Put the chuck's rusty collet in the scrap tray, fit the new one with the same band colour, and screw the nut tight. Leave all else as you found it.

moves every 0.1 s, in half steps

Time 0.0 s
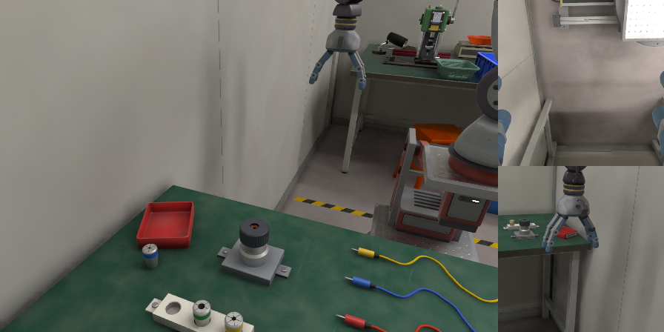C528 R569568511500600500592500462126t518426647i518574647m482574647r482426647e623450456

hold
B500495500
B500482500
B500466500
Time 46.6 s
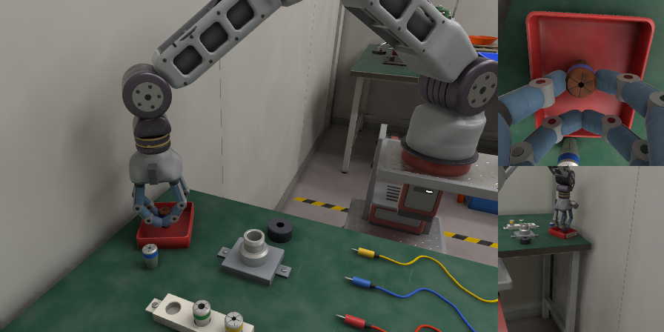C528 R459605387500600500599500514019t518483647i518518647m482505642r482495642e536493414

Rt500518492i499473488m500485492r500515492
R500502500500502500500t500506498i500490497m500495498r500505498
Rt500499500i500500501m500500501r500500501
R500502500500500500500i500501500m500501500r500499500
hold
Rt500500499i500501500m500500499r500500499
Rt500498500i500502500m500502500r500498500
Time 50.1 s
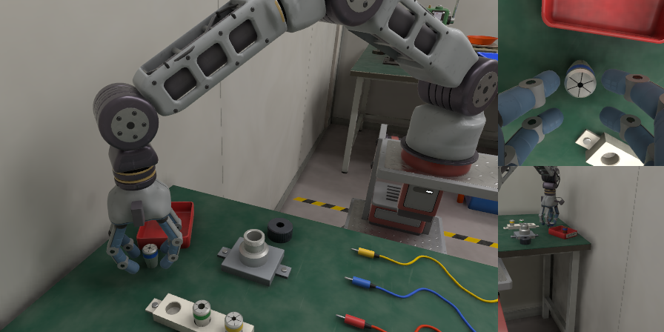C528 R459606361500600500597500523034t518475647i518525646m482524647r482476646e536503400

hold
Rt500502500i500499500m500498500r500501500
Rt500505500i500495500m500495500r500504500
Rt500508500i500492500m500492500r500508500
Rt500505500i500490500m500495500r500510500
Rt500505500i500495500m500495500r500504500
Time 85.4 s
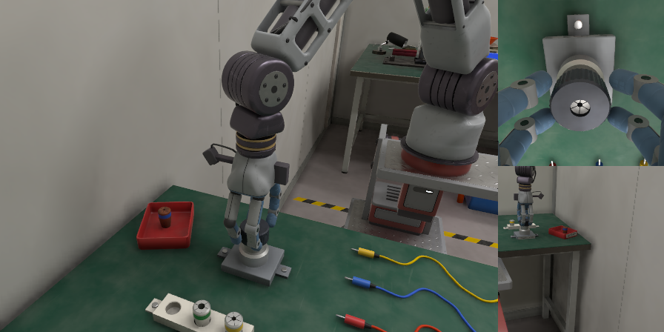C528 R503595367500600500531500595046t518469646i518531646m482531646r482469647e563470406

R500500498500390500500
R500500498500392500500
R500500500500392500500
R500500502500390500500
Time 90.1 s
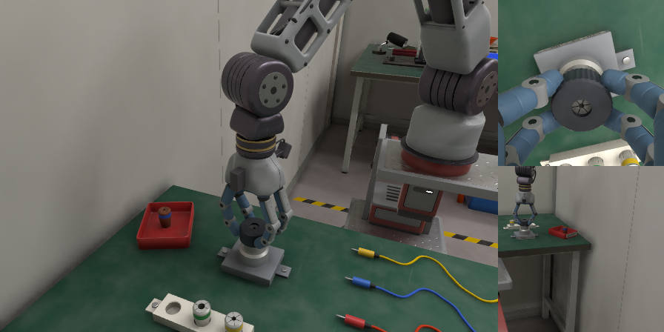C528 R503596367500600500573500431029t520479645i518524645m482524646r482477646e562470405

R500498500500606500500
R500498500500608500500
R498498500502608500500
R498498500502606500500
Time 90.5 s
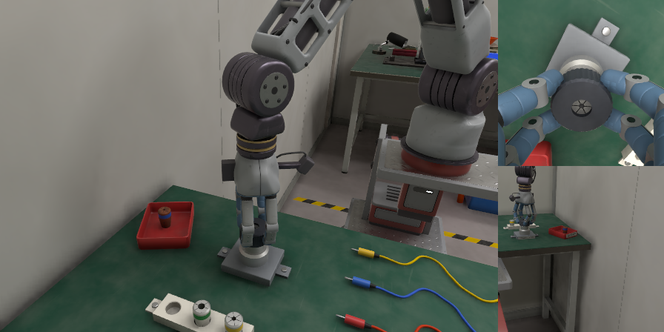C528 R503596367500600500504500400029t520479645i518524645m482524646r482477646e563470405

R498498500500606500500
R498498500500608500500
R498498500500608500500
R498498500502606500500
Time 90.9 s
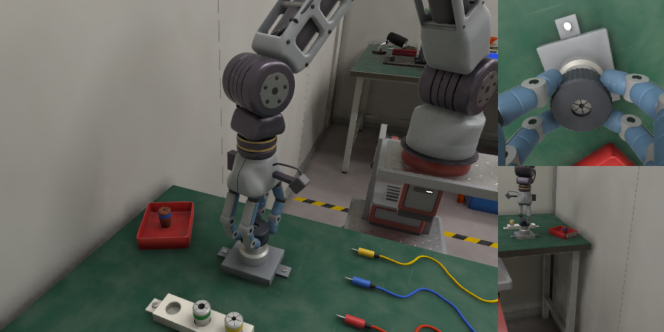C528 R503596367500600500440500420029t520479645i518523645m482524646r482477646e563470405

R498498502502606500500
R498498502500608500500
R498498502500608500500
R498498502500608500500
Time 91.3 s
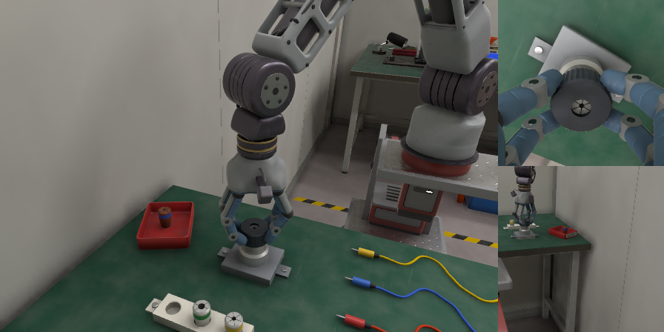C528 R503596366500600500400500494029t520479645i518523645m482523646r482477646e563470405

R500498502500606500500
R500498502500606500500
R500498502500596498500
R500498502500578498500
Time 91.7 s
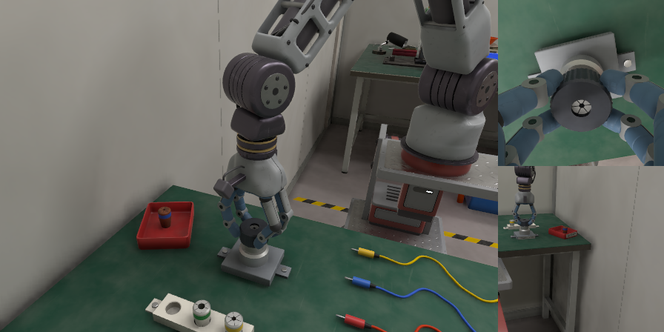C528 R503596366500600500423500563029t520479645i518523645m482523646r482477646e563470405

R500498502500552500500
R500498502500524500500t498532483i501454473m501453472r501548470
Ri501454473m501453472r501548470
Ri501454472m501453471r501548470
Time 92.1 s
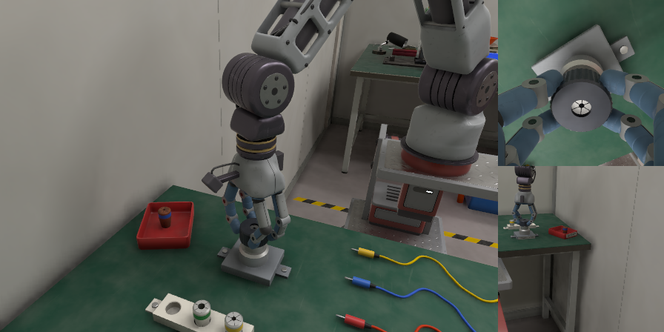C528 R503596366500600500440500580029t519479645i518523645m482524646r482477646e563470405

R500498502500500500500i501454472m501453471r501548470
Ri501454473m501453472r501548470
Ri501454473m501453472r501548470
R500498502500516500500i501454472m501453472r501548470
R500498502500546500500i501454472m501453472r501548470
R500498502500568500500i502454473m502453472r502547471
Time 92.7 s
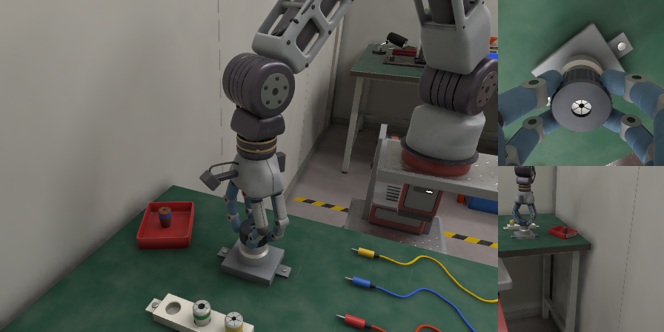C528 R503596366500600500452500588029t519479645i518523645m482524646r482477646e563470405

R500498502500576498500i502454472m502453472r502548470
R500498502500578498500i502454472m502453471r502548470
R500498502500578500500i502454473m502453472r502547471
R500498502500570500500i502454473m502453472r502547471
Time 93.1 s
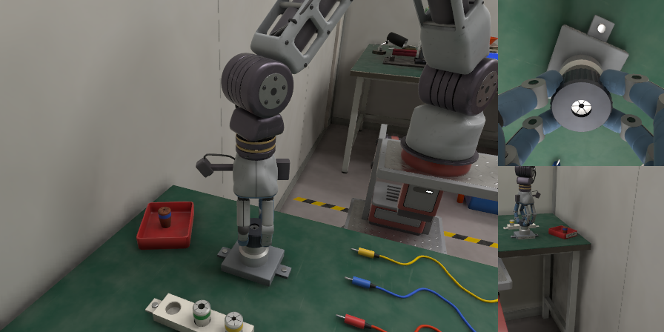C528 R503596366500600500505500600029t519478645i518523645m482524646r482477646e562470405

R500498502500556500500i502455473m502453472r502547471
R500498502500538500500i502455473m502453472r502547471
Ri502455473m502453472r502547471
Ri502455473m502453472r502547471
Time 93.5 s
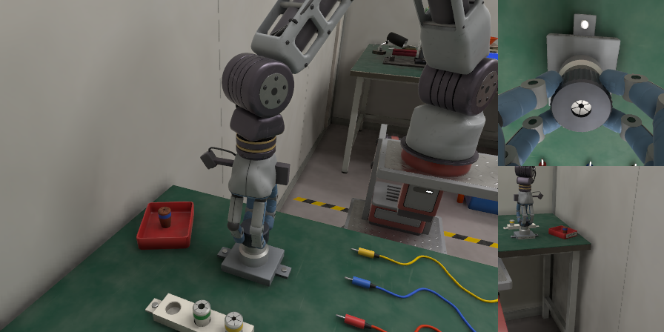C528 R503596367500600500531500595029t518478645i518523645m482524646r482477646e562470405

Ri502455473m502453472r502547471
Ri502455473m502453472r502547471
R500498500500510500500i502455473m502453472r502547471
R500498500500518500500i502455473m502453472r502547471
R500498502500528500500i502455473m502453472r502547471
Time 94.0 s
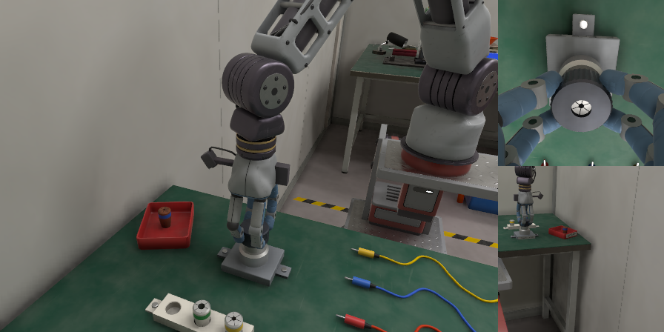C528 R503596366500600500534500594029t518478645i518523645m482524646r482477646e562470405

R500498502500538500500i502455473m502453472r502547471
R500498500500534500500i502455473m502453472r502547471
R502498500500522500500i502455473m502453472r502547471
Ri502455473m502453472r502547471
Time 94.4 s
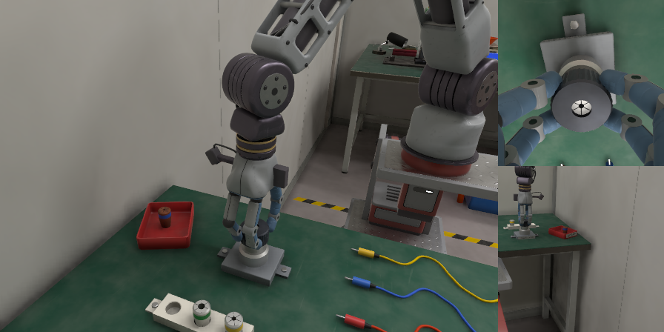C528 R503596367500600500549500587029t518478645i518523645m482524646r482477646e563470405

Ri502455473m502453472r502547471
Ri502455473m502453472r502547471
Rt500518493i501475490m501473490r501527489
Rt500499500i500499500m500499500r500501500
Ri500500501m500500501r500500501
Ri500501500m500500499r500500499
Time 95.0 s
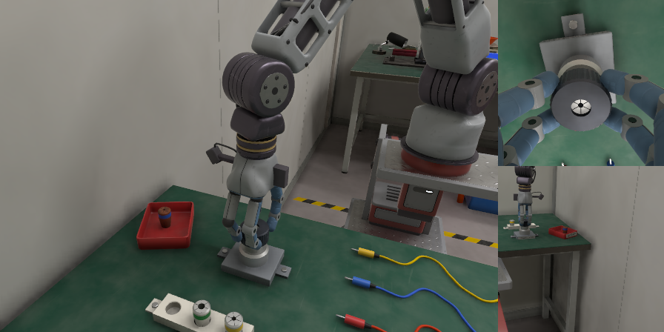C528 R503596367500600500550500587033t518475646i518524646m482526647r482475647e563470405

Rt500501499m500500499r500500499
Rt500501499i500500499r500500499
Rt500497500i500504500m500504500r500496500
Rt500491500i500510500m500509500r500490500
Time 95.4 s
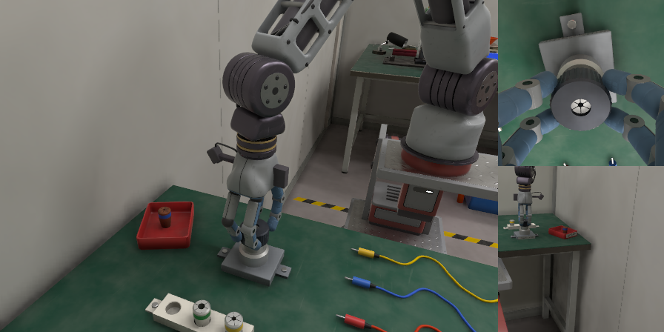C528 R503596367500600500552500586036t518474646i518525646m482527646r482474646e563470405

Rt500489500i500512500r500488500
Rt500494501i500508501m500505501r500493501
Ri500503501
Rr500501500
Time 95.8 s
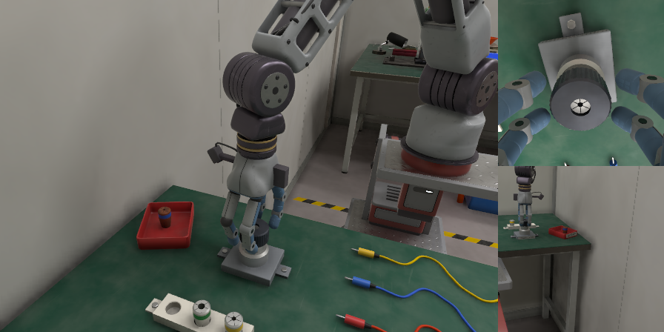C528 R503596367500600500552500585057t518464647i518536646m482535647r482463647e563470405

R498492500i500499500
R500476500
R500456500
R500440500
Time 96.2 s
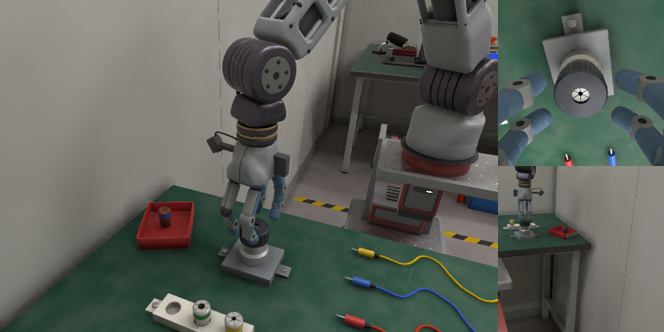C528 R503589367500600500552500585056t518464647i518536647m482535647r482465647e565468407

R500428500
R500418500
R500426500
R500444500
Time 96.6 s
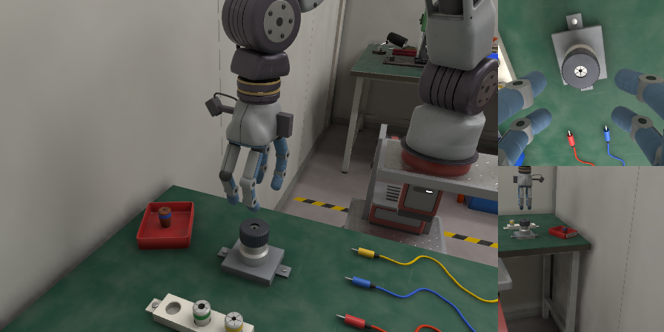C528 R503574367499600500552501585056t518464647i518536647m482535647r482465647e571462411

R500466500
R500484500
hold
hold
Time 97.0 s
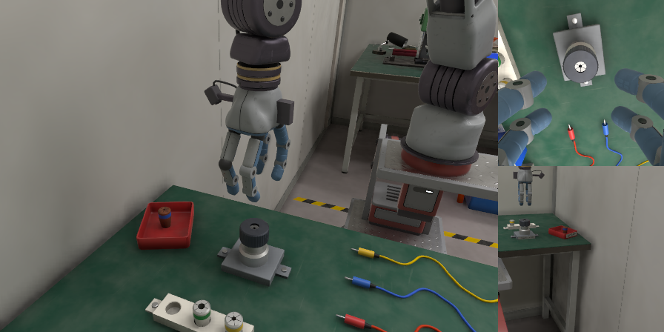C528 R503571367500600500552500585056t518464647i518536647m482535647r482465647e573461412

hold
hold
hold
hold
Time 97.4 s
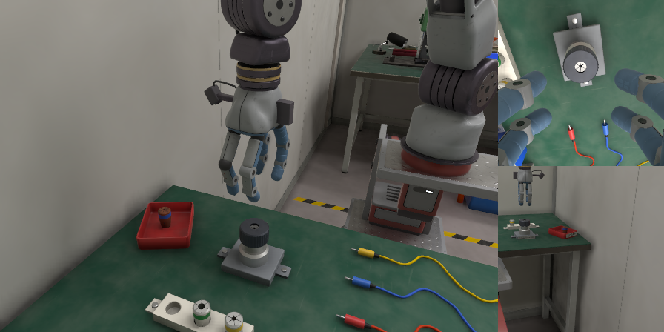C528 R503571367500600500552500585056t518464647i518536647m482535647r482465647e572461412

hold
hold
hold
hold
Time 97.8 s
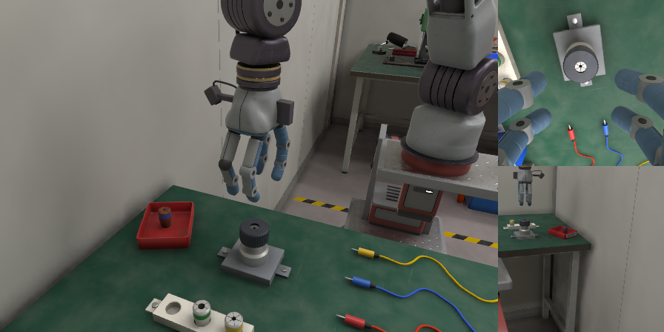C528 R503571367500600500552500585056t518464647i518536647m482535647r482465647e572461412

done
